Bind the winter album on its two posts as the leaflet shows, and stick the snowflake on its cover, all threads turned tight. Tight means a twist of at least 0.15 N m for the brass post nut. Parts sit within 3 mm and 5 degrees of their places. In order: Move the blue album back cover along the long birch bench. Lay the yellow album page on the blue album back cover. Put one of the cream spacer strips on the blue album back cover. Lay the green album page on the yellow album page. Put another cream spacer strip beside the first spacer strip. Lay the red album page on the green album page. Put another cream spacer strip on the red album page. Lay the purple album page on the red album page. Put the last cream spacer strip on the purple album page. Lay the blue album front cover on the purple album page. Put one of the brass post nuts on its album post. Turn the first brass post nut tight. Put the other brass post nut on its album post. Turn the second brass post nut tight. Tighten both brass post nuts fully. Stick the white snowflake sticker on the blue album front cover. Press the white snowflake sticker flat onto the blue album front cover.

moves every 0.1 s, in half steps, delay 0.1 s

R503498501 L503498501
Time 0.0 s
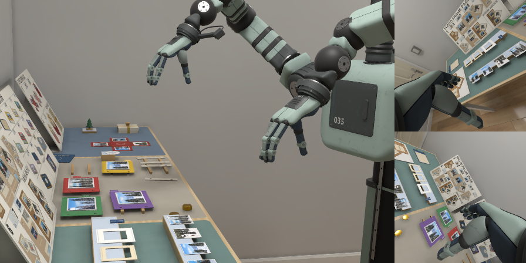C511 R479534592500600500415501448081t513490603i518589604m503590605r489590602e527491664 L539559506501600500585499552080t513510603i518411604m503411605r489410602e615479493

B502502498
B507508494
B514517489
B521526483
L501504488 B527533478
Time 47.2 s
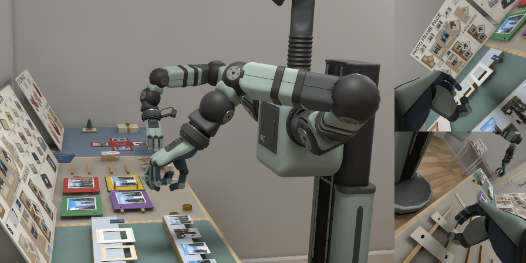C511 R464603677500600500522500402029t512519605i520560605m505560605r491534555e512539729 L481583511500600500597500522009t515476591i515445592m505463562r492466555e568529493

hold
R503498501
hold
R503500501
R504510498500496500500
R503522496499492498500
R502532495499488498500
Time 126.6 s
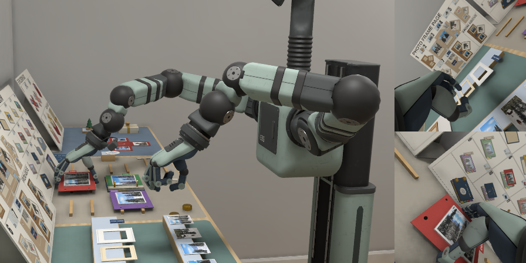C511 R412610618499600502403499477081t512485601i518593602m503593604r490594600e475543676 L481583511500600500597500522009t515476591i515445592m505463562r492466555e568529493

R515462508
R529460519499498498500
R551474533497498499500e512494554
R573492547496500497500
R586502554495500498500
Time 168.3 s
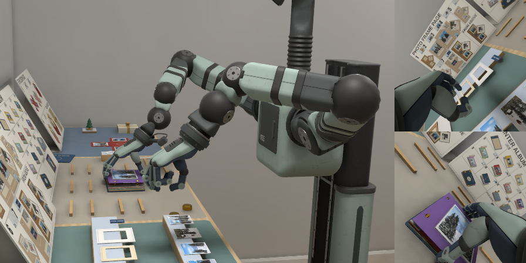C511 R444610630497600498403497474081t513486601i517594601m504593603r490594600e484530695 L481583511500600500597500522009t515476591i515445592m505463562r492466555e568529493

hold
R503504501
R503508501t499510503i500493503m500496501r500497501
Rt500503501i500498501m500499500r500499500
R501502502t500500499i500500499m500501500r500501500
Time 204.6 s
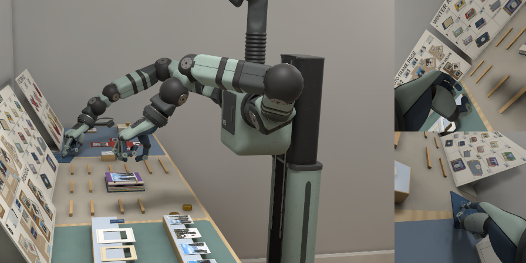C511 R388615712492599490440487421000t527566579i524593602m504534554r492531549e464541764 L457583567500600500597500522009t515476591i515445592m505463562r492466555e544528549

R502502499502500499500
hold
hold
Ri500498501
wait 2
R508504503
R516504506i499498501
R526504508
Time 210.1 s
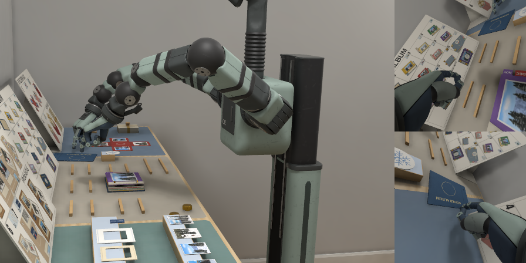C511 R393609731502600502433503425000t527566579i524592602m504534554r492531549e470534769 L423592627500600500595499470000t528434579i524408602m504466554r491468549e496517581

L448512596500524500500
L448512596500524500500
L448512596501524502500
L450514595501524502500
L450514595501524502500
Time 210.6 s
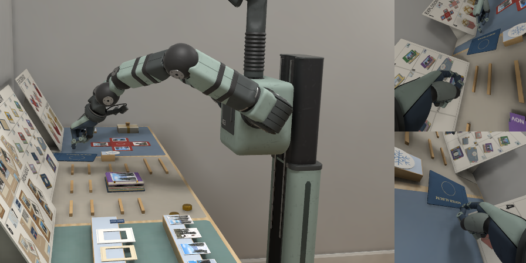C511 R393609732502600502433503425000t527566579i524592602m504534554r492531549e470534769 L408595653501600499586499450000t528434579i524408602m504466554r491468549e482523603

L447514594501524502500
L454522584501522502500
L465538566500518500500
L479546539501510502500
L492542515501504502500
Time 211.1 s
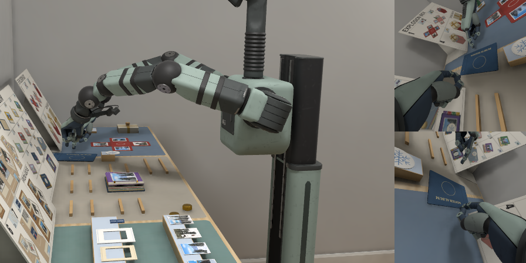C511 R393609732502600502433503425000t527566579i524592602m504534554r492531549e470534769 L396603675501600499575499434000t528434579i524408602m504466554r491468549e475539626

L500526500
L503512496
hold
L504498498
hold
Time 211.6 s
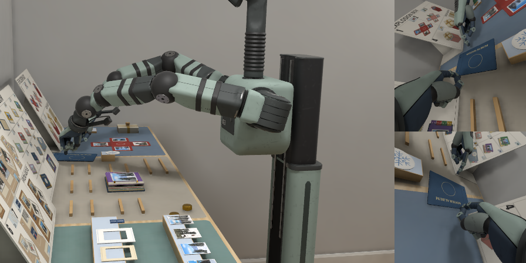C511 R393609731502600502433503425000t527566579i524592602m504534554r492531549e470534769 L395608676500600500575500433000t528434579i524408602m504466554r491468549e475541627

hold
hold
R504498498 L505496496
hold
L505498496
hold
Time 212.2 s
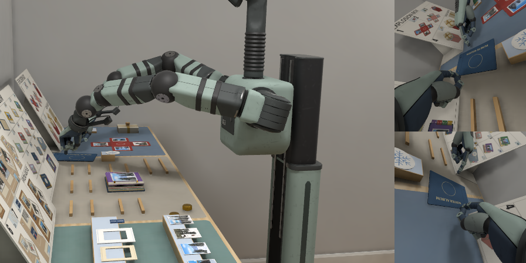C511 R393609731502600502433503425000t527566579i524592602m504534554r492531549e470534769 L396608675500600500575500433000t528434579i524408602m504466554r491468549e475541626

hold
R500490496498500501500
R499484494495500504500
R499486494
hold
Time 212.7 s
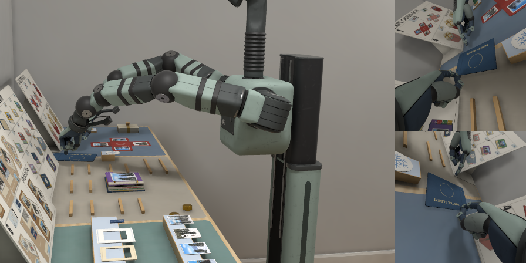C511 R393608731500600500433500425000t527566579i524592602m504534554r492531549e471534770 L396608675500600500575500433000t528434579i524408602m504466554r491468549e475541626

hold
L504498498
R504500500 L504500500
R509506500 L509506505
R512512501 L514514511
R513520500 L516522515
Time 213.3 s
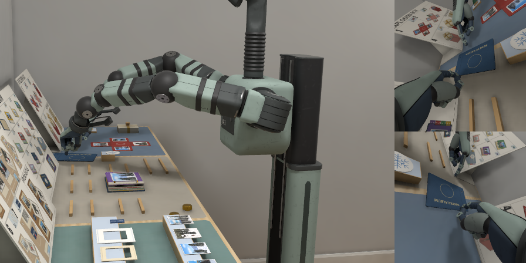C511 R394609731500600500433500425000t527566579i524592602m504534554r492531549e471534770 L397609677500600500575500433000t528434579i524408602m504466554r491468549e475541626

R513522500 L515528517
R510522502 L510526511
R504516500 L506520504
R504510498 L504510500
hold
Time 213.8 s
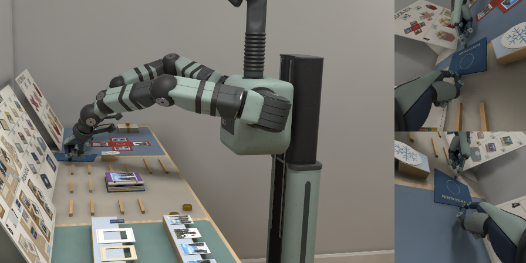C511 R395614731500600500433500425000t527566579i524592602m504534554r492531549e471536771 L398615679500600500575500433000t528434579i524408602m504466554r491468549e474544627

L505500497
hold
L504500498
Ri500500501
hold
L504502500
Ri500499500
Ri500498500
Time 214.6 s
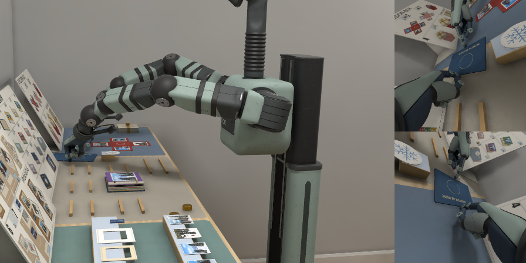C511 R395614731500600500433500425000t527566579i524592602m504534554r492531549e471537771 L398615679500600500575500433000t528434579i524407602m504466554r491468549e474544627

Ri501499500 Li501501501
Ri501500500
L504502498500500500500
hold
L504500498i501500500
hold
R502498499
Li501499499
Ri501500499
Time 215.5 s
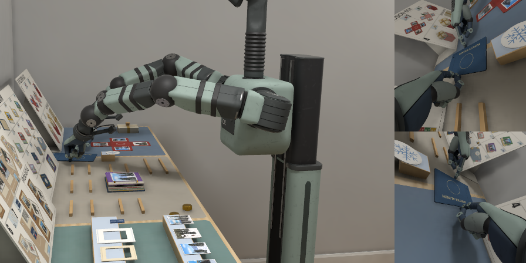C511 R395614731500600500433500425000t527566579i524592602m504534554r492531549e471536771 L398615679500600500575500434000t528434579i524407602m504466554r491468549e474544627

L504498500
Li501500500
Ri501499500
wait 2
Ri500499501
R503500496
Ri500499501 L503500501
R505500496i500501500
R505500496 L504500503
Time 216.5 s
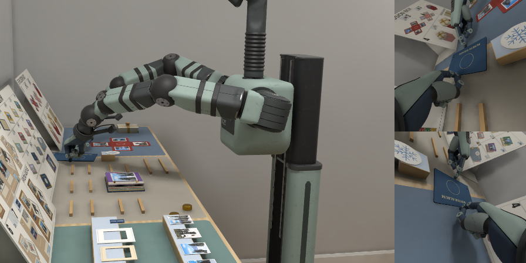C511 R395614731500600500433500426000t527566579i524591602m504534554r492531549e471536771 L398615680500600500575500434000t528434579i524409602m504466554r491468549e474544628

R503500496i501502499
hold
R502500495i502503499
Li502498499
Li502497499
Ri503504499 L503500501
Ri503505498 L504500503
Li502496498
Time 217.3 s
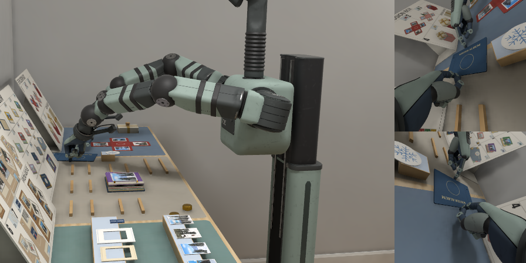C511 R395614731500600500433500426000t527566579i523590603m504534554r492531549e471536771 L398615680500600500575500434000t528434579i523410603m504466554r491468549e475544628

Li503495498
Ri504506498
Li503494498
Ri504506497 Li504494497
Ri504506497
Li504493497
Ri504507497 Li504494497
Li504493497
hold
Ri505507497 L505498502i505493497
R502496495i505508497 L505496502
R502492495i505508496 L504492503
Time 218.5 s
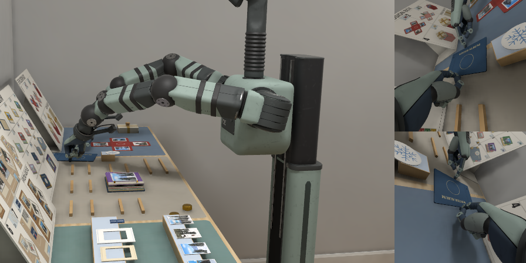C511 R395614731500600500433500426000t527566579i524591603m504534554r492531549e471536771 L398615680500600500575500434000t528434579i524409602m504466554r491468549e475544628

R504490494 L504490503
R504486494i504506497 L505486502i504493497
R504480494i504508496 L505480502
R503474492 L505476502
R503472492 L505472502
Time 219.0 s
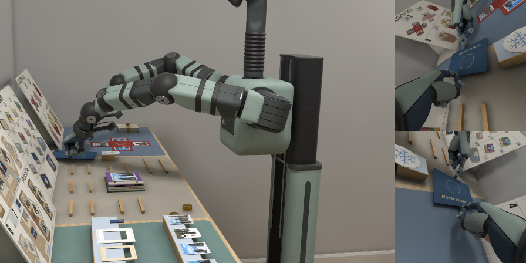C511 R395611731500600500433500426000t527566579i524592602m504534554r492531549e472535771 L398612680500600500575500434000t528434579i524409602m504466554r491468549e475542627

R502470495 L504470503i504493498
R502468495 L504468503
R502468495 L504470505i504493497
R504470494 L505472502i504497498
R504478494 L504478503i504493496
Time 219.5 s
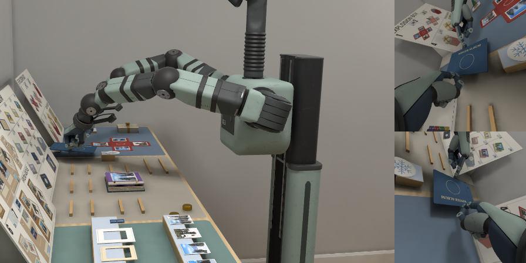C511 R395604731500600500433500426000t527566579i525593601m504534554r492531549e474532771 L398605680500600500575500434000t528434579i524409603m504466554r491468549e476538627

Li504492496
hold
Ri504505498 Li504491496
hold
R501494493i503505498
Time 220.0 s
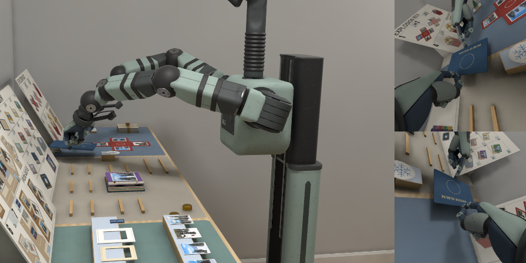C511 R395603731500600501433501426000t527566579i524592602m504534554r492531549e474531771 L398604679500600500575500434000t528434579i524407602m504466554r491468549e476537627

R503494492 L506496504i503494496
R509496487498496501500i504507497 L516496497
R520496482498494501500 L528496489503500501500
R531494472500492500500i504507496 L541496478503496501500i504492496
R540494468500492500500i503505497 L551496473500494500500i504493497
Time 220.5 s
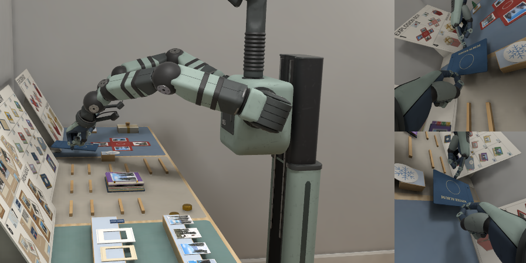C511 R398603729500600500435500424000t527566579i524592602m504534554r492531549e475531772 L403604677500600500576500435000t528434579i524407601m504466554r491468549e477533621

R542494467500492500500 L556494469500494500500
R543496469498490501500i504506497 L555496467500494500500i504494497
R541498469498490501500 L554498465503494501500
R541498469500492500500 L554498465503494501500
R541496469500492500500i502504498 L554496465500494500500
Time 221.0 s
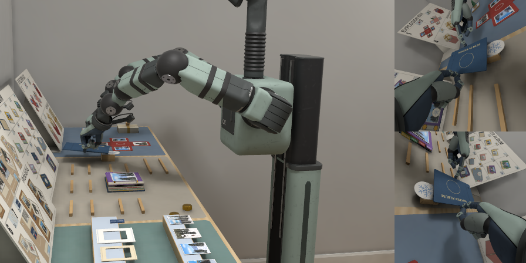C511 R409603721500600500440500420000t527566579i526595601m504534554r492531549e479531775 L416604668500600500580500441000t528434579i526404600m504466554r491468549e481524607

R543496469500492500500 L556496464500494500500i502496498
R541498469500492500500 L554496465500494500500i501496498
R539498470500492500500i500503499 L553498463500492500500i500498499
R540496472500492500500 L553500463500492500500i500499500
R542498471500492500500i499498501 L555500463500494500500i498504502
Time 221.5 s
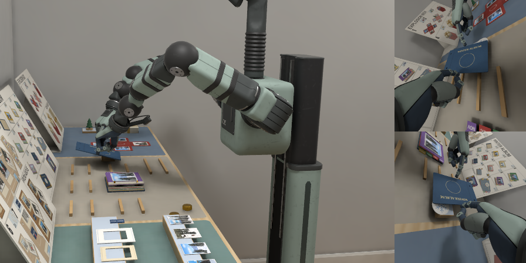C511 R419603714500600500446500416000t527566579i527598599m504534554r492531549e481530777 L430604659500600500584500446000t528434579i527401598m504466554r491468549e487518596

R541498469500492500500i498495502 L554500465500494500500i498507503
R541498465500492500500i498495502 L553498468500492500500i498506503
R543498464500492500500 L552500471500492500500
R543500464500492500500i499498501 L551500473500492500500
R539504466500494500500 L548504475499494498500
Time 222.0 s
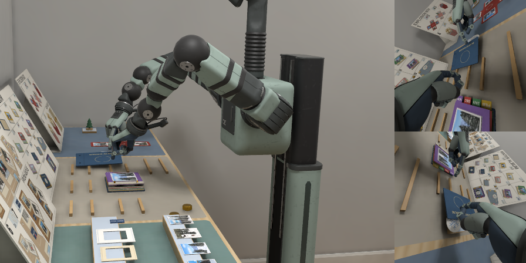C511 R429603705500600500452500412000t527566579i524593602m504534554r492531549e482529777 L444604651499600500588501452000t528434579i525407602m504466554r491468549e493515588

R534508468500494500500 L542508478499494498500
R524514475 L531514485
R515516484 L517518494500498500500
R509520491 L508522498
R506522495500498500500 L504522503
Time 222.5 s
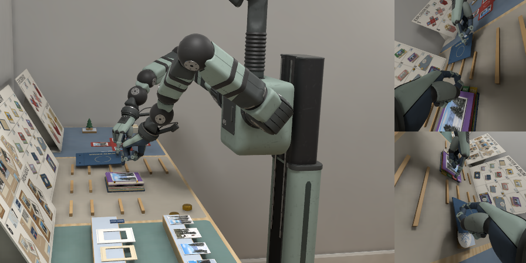C511 R435607700501600500454501411000t527566579i524592602m504534554r492531549e479529775 L450608648500600500589500454000t528434579i524407602m504466554r491468549e494515586

R504522494 L502522504
R503520496 L501520502
R503514496 L502514499
hold
hold
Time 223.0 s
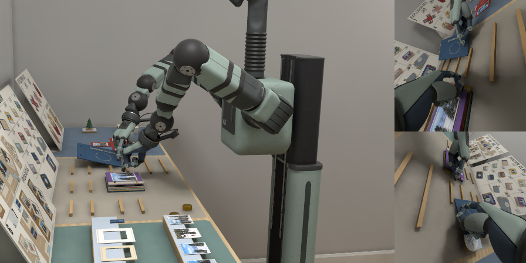C511 R435610699500600499455499411000t527566579i524594601m504534554r492531549e478530775 L450612649500600500589500454000t528434579i524407602m504466554r491468549e491518587

hold
R501500502 L502486499
R501494502i499497501 L500472500
R503490501 L498462501
R503486501 L493462503
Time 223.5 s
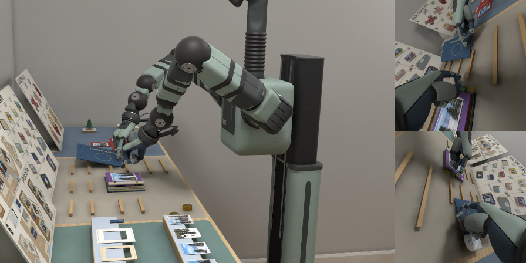C511 R435609699500600500455500411000t527566579i525593602m504534554r492531549e478530775 L450608649500600500589500454000t528434579i524407602m504466554r491468549e493515587

R503480501 L477468509
R502474499 L465478515
R501464502i500501500 L458486518
R498456510 L455492517
R496462529 L461494516
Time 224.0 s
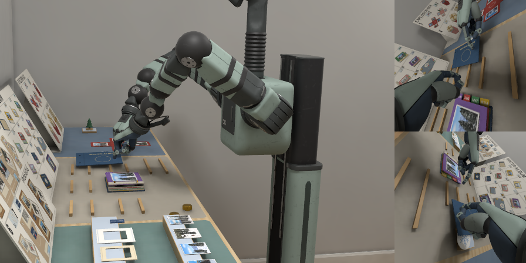C511 R435602700500600500455500411000t527566579i524592602m504534554r492531549e481527776 L440603653500600500589500454000t528434579i524407602m504466554r491468549e492513592

R492472548 L470496512
R490482558 L486496507
R488488559
R492492548
R496492533 L503500496
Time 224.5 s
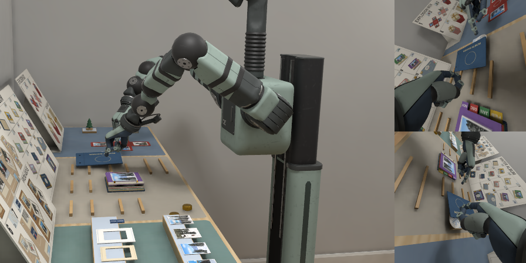C511 R432598714500600500455500411000t527566579i524592602m504534554r492531549e489532783 L436602655500600500589500454000t528434579i524407602m504466554r491468549e490514594

R499496516
R500498504
hold
hold
L497502508502502504500
L489508519503504505500
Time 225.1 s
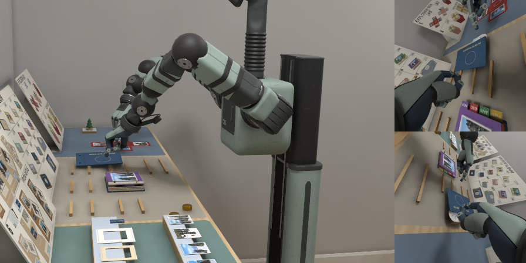C511 R431597716500600500455500411000t527566579i524592602m504534554r492531549e490532784 L436602654500600500589500454000t528434579i524407602m504466554r491468549e490514594

L481516529505506506500
L475520536507506510500
L476520538506508513500e472538516
L477520535505508511500e476536514
L483522526505506506500
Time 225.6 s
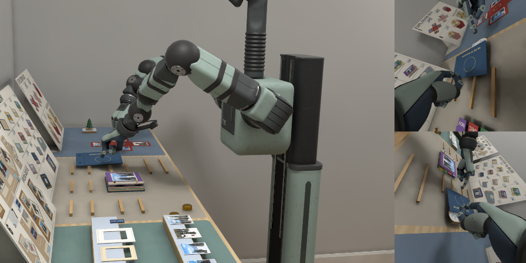C511 R431597716500600500455500411000t527566579i524592602m504534554r492531549e490532784 L430607663492600505586509449000t528434579i524407602m504466554r491468549e484522598

L493522512
L500520504502500504500
L503520501
L502512499
hold
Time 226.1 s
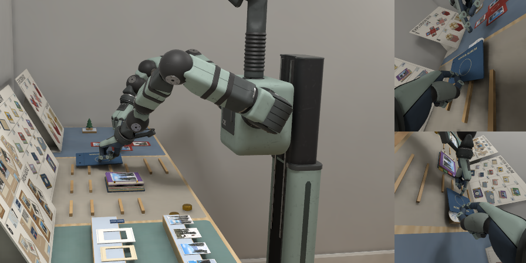C511 R431597716500600500455500411000t527566579i524592602m504534554r492531549e490532784 L428613666490599507585512448000t528434579i524407602m504466554r491468549e482526600

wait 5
L501500497
Li499501500
hold
hold
hold
hold
L502500499
hold
hold
hold
L502500495
L504502489
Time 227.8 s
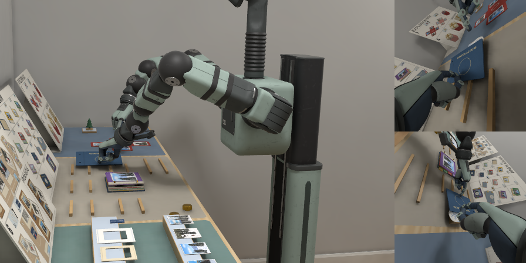C511 R431597716500600500455500411000t527566579i524592602m504534554r492531549e490532784 L428613666489599507584513448000t528434579i524408602m504466554r491468549e482526599

L506502484499502498500
L507502481
L507502481
L507502481i500502501
L506502484
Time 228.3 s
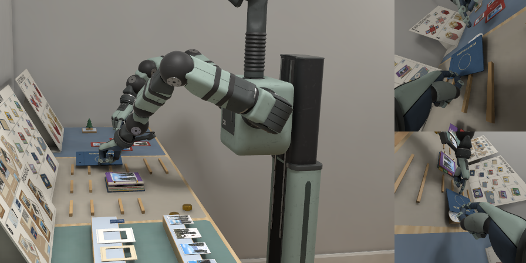C511 R431597716500600500455500411000t527566579i524592602m504534554r492531549e490532784 L429614662490599507584512447000t528434579i524408602m504466554r491468549e483526596

L506502484
L507500481i500499500
L507500477
L507500472
L508502470
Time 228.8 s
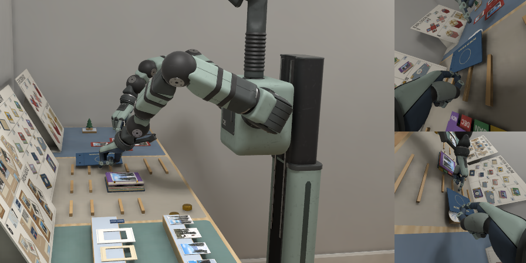C511 R431597716500600500455500411000t527566579i524592602m504534554r492531549e490532784 L430614657490599507584512447000t528434579i524407602m504466554r491468549e485526591

L508502470
L508502470
L506502471
L507502472498500501500
L506500480
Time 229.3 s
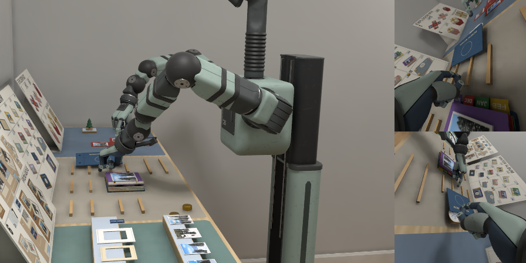C511 R431597716500600500455500411000t527566579i524592602m504534554r492531549e490532784 L431615649490599506584512447000t528434579i524407602m504466554r491468549e487526586

hold
L503498496
hold
hold
R496498497500496500500 L502486499
R488500497501490502500 L502472499
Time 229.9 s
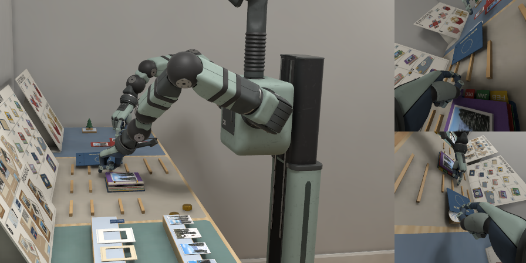C511 R431597716500600500456500410000t527566579i524592602m504534554r492531549e489532783 L432614648490599506584511447000t528434579i524407602m504466554r491468549e488525585

R476502496501482502500 L504454498
R468504493500476500500 L505442493
R463506493500474500500 L510440475500496500500
R462506494498472501500 L518450454499492498500
R459504493498472501500 L528464429500488496500
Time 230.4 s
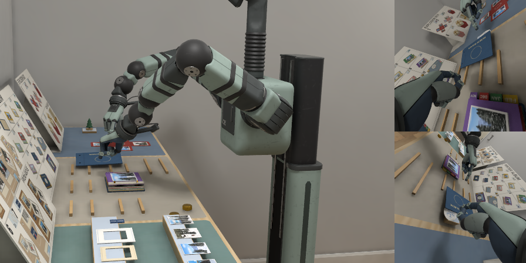C511 R422599715500600500476500403000t527566579i524592602m504534554r492531549e481527775 L433602643490599505586511450000t528434579i524407602m504466554r491468549e496516581

R459504493500472500500 L533472411498486496500
R461506492501472502500 L535478401498486496500e565496436
R462506494501472502500 L535478401498486496500e567502437
R460506495501472502500 L536480403498484496500e571504444
R462506494500474500500 L536478403498484496500
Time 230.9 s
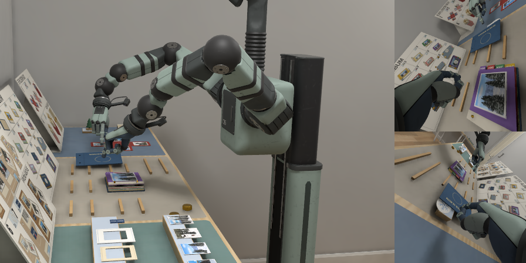C511 R410601713500600500501500400000t527566579i524592602m504534554r492531549e469526763 L442595618493600503592508461000t528434579i524407602m504466554r491468549e514514566

R471512494500478500500 L536478403498484496500
R480518496500484500500 L534478404498484496500
R491526500 L536478403498484496500
R498532501 L536478403498486496500
R501534502499500503500 L534478404500486496500
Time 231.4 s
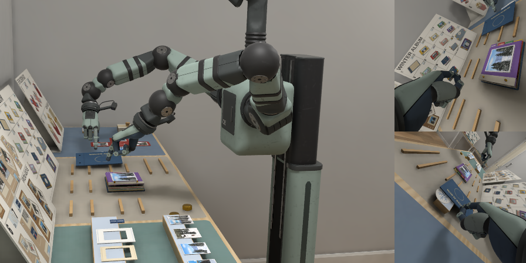C511 R405607712500600500513500401000t527566579i524592602m504534554r492531549e462530755 L451590593495600501597505475000t528434579i524407602m504466554r491468549e535519554

R502534499 L534478404500484496500e561544469
R503530496 L534478404498484496500e553564466
R503522492500500500500 L534480404498484496500e542570471
R505512487 L531482412497486495500e528560480
R505504482 L527482427498488496500e518546487
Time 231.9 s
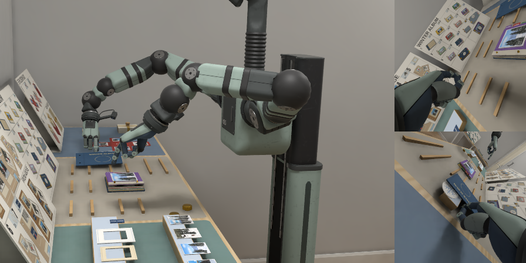C511 R406613711500600500514500401000t527566579i524592602m504534554r492531549e461533755 L459585568499600501599502488000t528434579i524407602m504466554r491468549e549535547

R506500480 L521486446498490496500e507530492
R508498479 L514490464e502520495
R508498479 L507494483499498498500e499506498
R508498479
R508498479
